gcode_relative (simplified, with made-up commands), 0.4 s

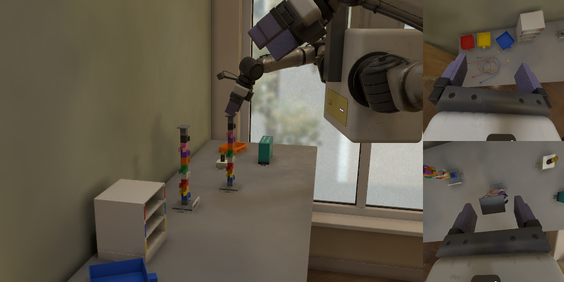R 353 -502 321, 39 -10 -91, -24 -97 0, 74. L 325 388 608, 76 -16 -63, -40 -88 -26, 94. Base. Camera 419 1217 643, 1 -97 -25, -100 -1 0

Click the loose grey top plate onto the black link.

T1 G91 G1 X-58.9 Y-23.1 Z30.6
